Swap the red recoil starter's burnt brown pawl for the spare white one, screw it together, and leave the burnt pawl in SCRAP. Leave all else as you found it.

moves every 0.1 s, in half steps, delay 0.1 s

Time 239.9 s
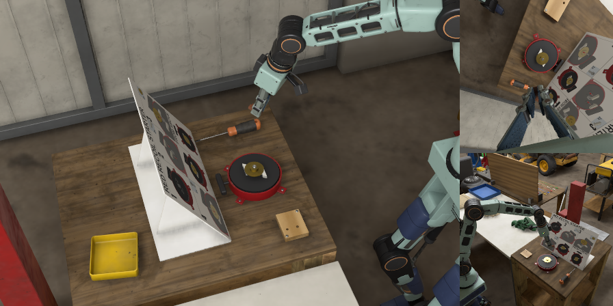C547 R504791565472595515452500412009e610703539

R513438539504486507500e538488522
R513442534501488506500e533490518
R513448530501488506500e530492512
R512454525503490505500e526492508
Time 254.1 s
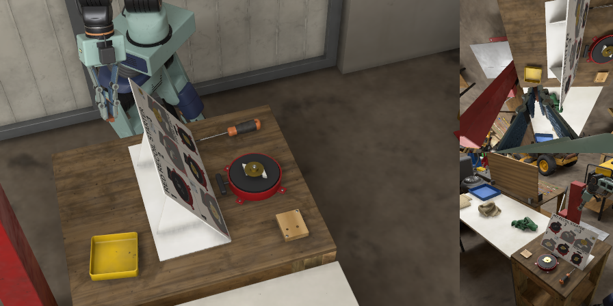C547 R410768528498593464590517540009e417706641

R481586444498512497500
R493590448499512498500
R498594448501510497500
R499594447500510496500
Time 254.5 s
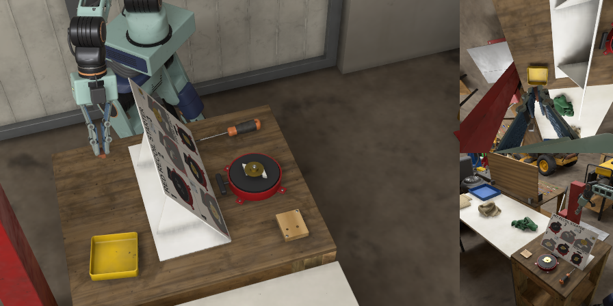C547 R407790515497594465594515531009e416714628

R498594448500510496500e491544445
R500592449500510496500
R498594448500510496500
R499596447498510497500
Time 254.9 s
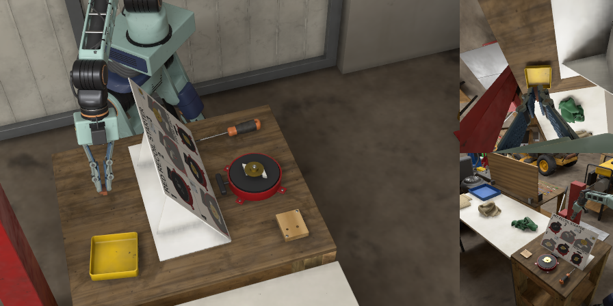C547 R406808505498594466596512525009e415725615

R499594447498510497500
R501586453500508496500
R500564465499506498500
R499540478497504499500
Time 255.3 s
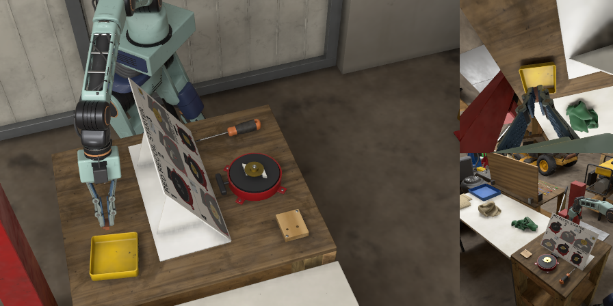C547 R405827495498594467598509519009e415740604

R501518490
R500506496
hold
hold
hold
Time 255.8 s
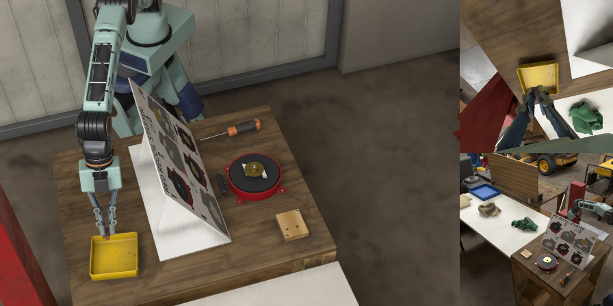C547 R405829494497594466598509518009e415742603

R499512498
R500528496
R499544491
R499552491
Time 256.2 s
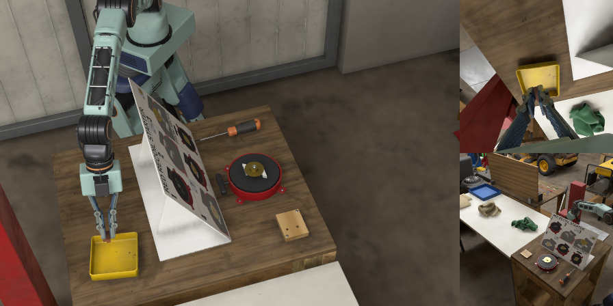C547 R405835493497594466598509518009e415745601

R500554496
R499550498
R500542500
R500532500500500500513
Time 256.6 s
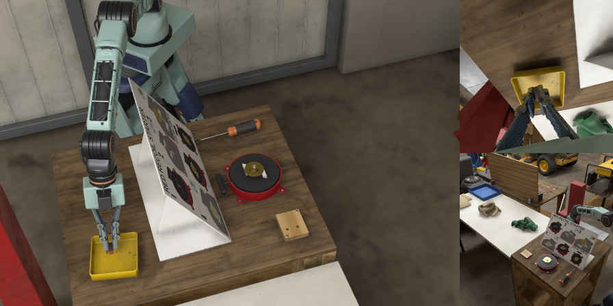C547 R405846492497594466598509518009e415750599

R500516500
hold
hold
hold
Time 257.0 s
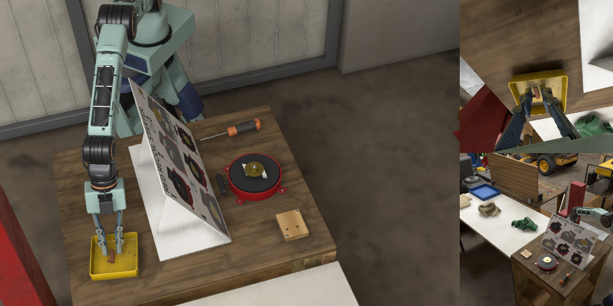C547 R405848492497594466598509518022e414751598

hold
R499488503
R500470504
R500444507
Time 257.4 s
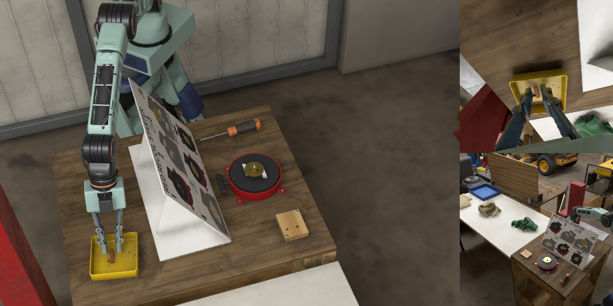C547 R405845492497594466598509518022e415749599

R502422511502500499538
R501408513
R501408513
R501408513
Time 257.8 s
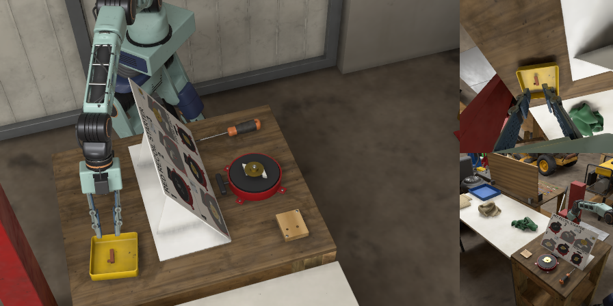C547 R405826495498594466598509518045e415739604

R501416513
R499438510
R500462504
R501482502
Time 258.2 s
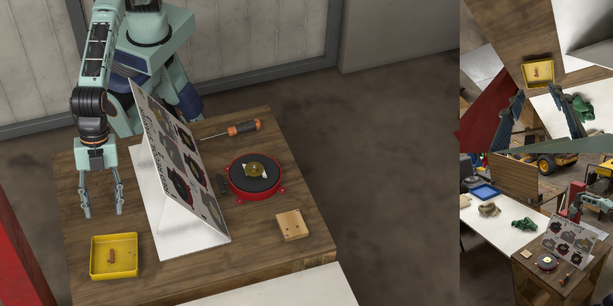C547 R405811497498594466598509518060e415734608

hold
hold
hold
hold
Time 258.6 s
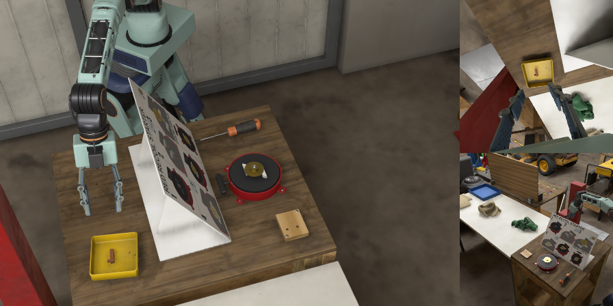C547 R405811497498594466598509518060e415734608

hold
hold
hold
hold
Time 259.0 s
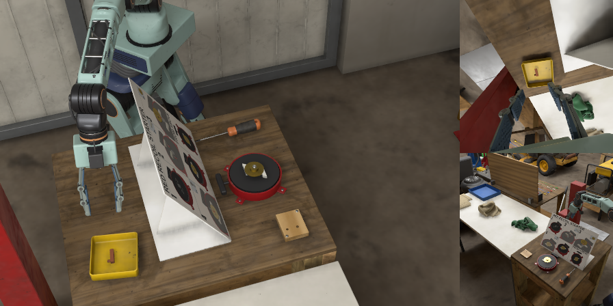C547 R405811497498594466598509518060e415734608

hold
hold
hold
hold
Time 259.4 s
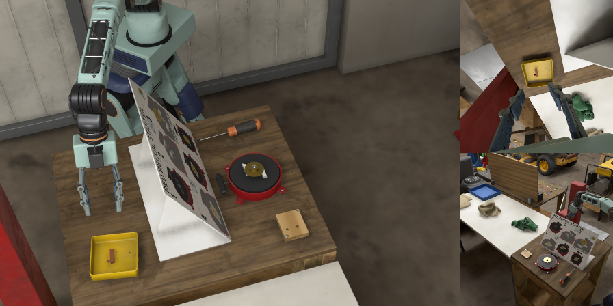C547 R405811497498594466598509518060e415734608

done
